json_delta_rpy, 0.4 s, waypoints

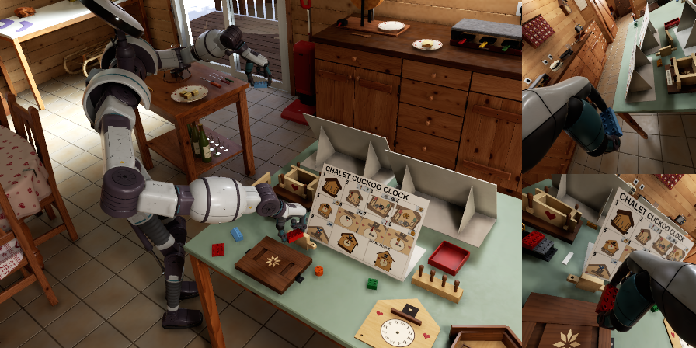R 589 -537 130, -1 -1 -100, 90 44 -1, 36, tips 22 20 153, 21 97 154, 9 55 79. L 574 298 352, 1 0 -100, -97 26 -1, 34, tips 22 -24 153, 21 -101 155, 8 -56 78. Base. Camera 446 -1797 1295, 3 82 -58, 99 -10 -9

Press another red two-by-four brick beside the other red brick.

{"right": {"position": {"x": -26.7, "y": 162.6, "z": -11.4}, "rotation": {"roll": 0.8, "pitch": 0.1, "yaw": 6.7}, "grip": 0.17, "thumb": {"thumb_x": 2.9, "thumb_y": 36.1, "thumb_z": -9.0}, "index": {"index_x": 5.6, "index_y": -37.1, "index_z": -9.0}, "middle": {"middle_x": 0.0, "middle_y": 0.0, "middle_z": -0.1}}, "left": {"position": {"x": 0.2, "y": 0.3, "z": -0.1}, "grip": 0.16, "thumb": {"thumb_x": 2.3, "thumb_y": -35.0, "thumb_z": -10.0}, "index": {"index_x": 5.5, "index_y": 36.7, "index_z": -7.8}, "middle": {"middle_x": 0.0, "middle_y": 0.6, "middle_z": 0.6}}}
